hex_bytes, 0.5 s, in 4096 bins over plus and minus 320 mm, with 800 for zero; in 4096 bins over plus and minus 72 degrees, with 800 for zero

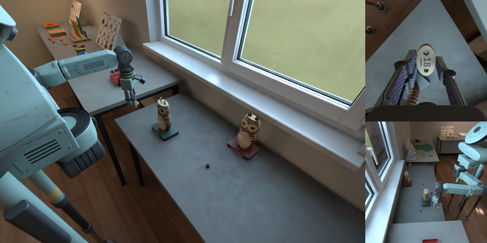R -256 550 788, 0 100 0, 7 0 100, 35. Base. Camera 697, 1 66 75, 100 -1 0

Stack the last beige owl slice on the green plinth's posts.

5817485DC806802BD1CAA800800800
